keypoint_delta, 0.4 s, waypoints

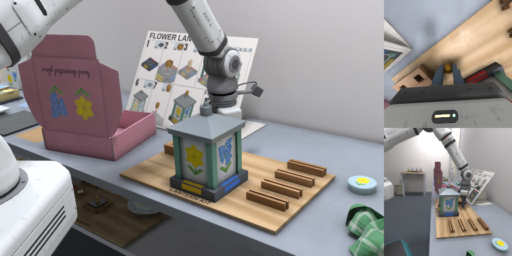R 56 453 1029, 0 100 0, 34 0 -94, 21. Base. Camera 488, -2 35 94, 100 6 0

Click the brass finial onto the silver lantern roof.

R490357473508500480493500519 B500500500
